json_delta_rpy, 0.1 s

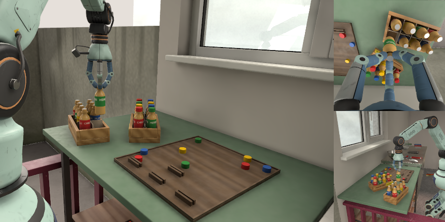R 406 335 222, 0 -1 -100, 55 83 -1, 12, tips 0 -13 146, 14 8 146, -11 6 146. Base. Camera -105 -475 382, 71 65 -26, 68 -73 6

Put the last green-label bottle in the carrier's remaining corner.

{"arm": {"position": {"x": -1.1, "y": 1.2, "z": -10.0}, "grip": 0.00}}
